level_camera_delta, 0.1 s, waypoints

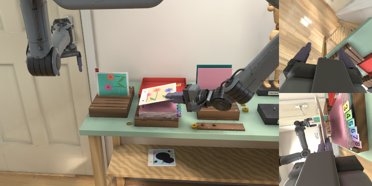R 100 482 974, -84 19 52, 21 98 -2, 6. L -351 452 1235, 0 100 0, 92 0 39, 94. Base. Camera 599, -2 43 90, 100 4 0

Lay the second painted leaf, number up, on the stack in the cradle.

R500510500500499500495 L500500500500500500500 B500500500
